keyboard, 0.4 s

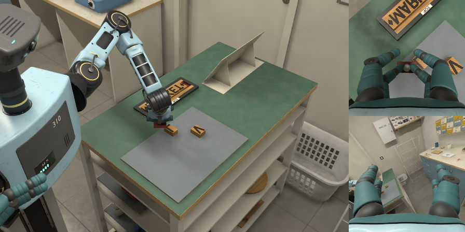R -192 481 304, 89 10 45, 39 34 -85, 112, tips 19 -66 131, 19 66 131, -19 66 131, -19 -66 131. L -61 934 1066, -3 82 57, 100 1 5, 26, tips 18 21 131, 19 -21 131, -19 -13 130, -19 14 130. Base. Camera 1032, 0 66 75, 100 0 0

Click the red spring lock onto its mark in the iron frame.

L> d39 w105 e14 j2
